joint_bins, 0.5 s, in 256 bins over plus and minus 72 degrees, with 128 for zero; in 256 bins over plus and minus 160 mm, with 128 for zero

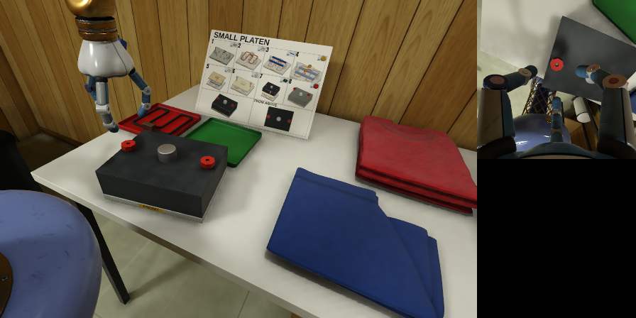R joints -48 23 -33 119 19 42 94, 427 134 170, 1 0 -100, -1 -100 0, 69, tips 0 -43 147, 37 21 146, -37 21 146. Torso joints 579. Camera 109 -271 416, 74 30 -60, 42 -90 7

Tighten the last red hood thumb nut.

131 108 135 140 111 131 83 125 128 128 128 128 128 128 128 128 128 128
